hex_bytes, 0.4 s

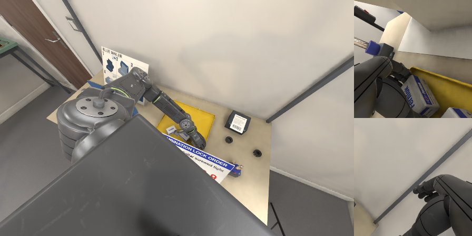R 520 295 95, 6 94 34, 19 -34 92, 81, tips 13 -10 103, 18 89 104, 3 90 105, -11 90 102, -24 88 86. L 119 717 229, 17 98 12, -59 0 81, 65, tips 12 0 105, 17 -78 106, 3 -78 105, -11 -78 102, -23 -80 90. Base. Head 42 60. Camera 1600, 0 87 50, 100 0 0

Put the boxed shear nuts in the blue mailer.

8008008008008008000008008008008008008008008008008008008008008008007FF80880880080080043B8007CB80080182F8017FF8428008008428007FF883813800800800800800
